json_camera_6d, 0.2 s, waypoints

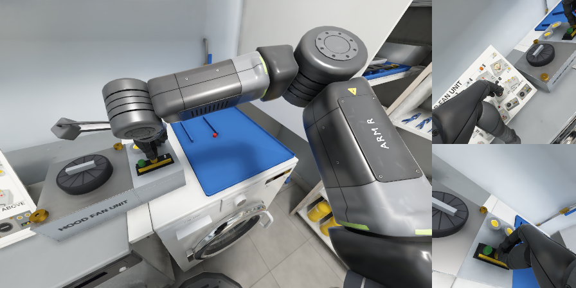R -185 30 414, -6 74 67, -35 -64 68, 0, tips 14 41 125, 24 48 125, 6 49 124, -10 40 64, -21 39 57. L -498 144 165, -5 74 67, 25 66 -71, 96, tips 15 12 123, 21 -106 124, 4 -106 125, -13 -107 122, -28 -104 102. Base. Head -20 35. Camera 446, 5 -74 -67
{"right": {"position": [-0.185, 0.030, 0.414], "rotation": [-0.933, 0.199, -0.299, -0.355, -0.643, 0.678], "gripper": 0.000, "thumb": [0.014, 0.041, 0.125], "index": [0.024, 0.048, 0.125], "middle": [0.006, 0.049, 0.124], "ring": [-0.010, 0.040, 0.064], "little": [-0.021, 0.039, 0.057]}, "left": {"position": [-0.498, 0.144, 0.165], "rotation": [0.966, -0.136, 0.218, 0.253, 0.658, -0.709], "gripper": 0.096, "thumb": [0.015, 0.012, 0.123], "index": [0.021, -0.106, 0.124], "middle": [0.004, -0.106, 0.125], "ring": [-0.013, -0.107, 0.122], "little": [-0.028, -0.104, 0.102]}, "base": [0.000, 0.000, 0.000], "head": [-0.350, 0.610]}

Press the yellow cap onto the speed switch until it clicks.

{"right": {"position": [-0.185, 0.040, 0.423], "rotation": [-0.934, 0.202, -0.296, -0.354, -0.640, 0.682], "gripper": 0.000, "thumb": [0.015, 0.048, 0.122], "index": [0.022, 0.043, 0.123], "middle": [0.006, 0.046, 0.123], "ring": [-0.010, 0.040, 0.061], "little": [-0.021, 0.040, 0.055]}, "left": {"position": [-0.498, 0.145, 0.165], "rotation": [0.966, -0.137, 0.218, 0.253, 0.658, -0.709], "gripper": 0.096, "thumb": [0.015, 0.012, 0.123], "index": [0.021, -0.106, 0.124], "middle": [0.004, -0.106, 0.125], "ring": [-0.013, -0.107, 0.122], "little": [-0.028, -0.104, 0.102]}, "base": [0.000, 0.000, 0.000], "head": [-0.350, 0.610]}
